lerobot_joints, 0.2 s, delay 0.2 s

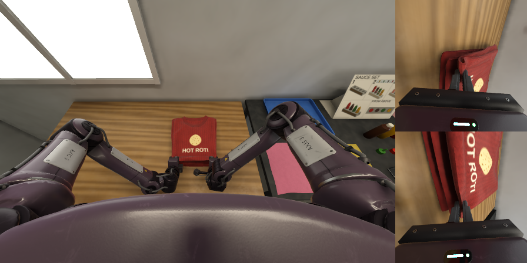R joints 72 9 -145 101 -25 -74 -101, 397 -81 65, 74 0 -67, 67 0 74, 7. L joints 64 25 -147 102 38 -71 14, 398 120 65, 74 0 -67, 67 0 74, 7. Torso joints 897. Base. Head 0 57. Camera 125 1 794, 54 0 -84, 0 -100 0
{"right_j1.pos": 72.2, "right_j2.pos": 9.2, "right_j3.pos": -144.8, "right_j4.pos": 100.7, "right_j5.pos": -25.4, "right_j6.pos": -74.3, "right_j7.pos": -101.1, "right_grip.pos": 6, "left_j1.pos": 64.0, "left_j2.pos": 25.5, "left_j3.pos": -147.2, "left_j4.pos": 102.1, "left_j5.pos": 37.7, "left_j6.pos": -70.7, "left_j7.pos": 14.5, "left_grip.pos": 6, "t1.pos": 897.3, "forward.pos": 0.0, "left.pos": 0.0, "turn_left.pos": 0.0, "pan.pos": 0.0, "tilt.pos": 57.4}

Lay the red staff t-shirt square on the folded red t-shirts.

{"right_j1.pos": 72.0, "right_j2.pos": 9.2, "right_j3.pos": -144.8, "right_j4.pos": 100.6, "right_j5.pos": -25.4, "right_j6.pos": -74.4, "right_j7.pos": -101.1, "right_grip.pos": 25, "left_j1.pos": 64.0, "left_j2.pos": 25.3, "left_j3.pos": -147.5, "left_j4.pos": 102.0, "left_j5.pos": 38.0, "left_j6.pos": -70.7, "left_j7.pos": 14.6, "left_grip.pos": 25, "t1.pos": 897.2, "forward.pos": 0.0, "left.pos": 0.1, "turn_left.pos": 0.0, "pan.pos": -0.1, "tilt.pos": 57.3}
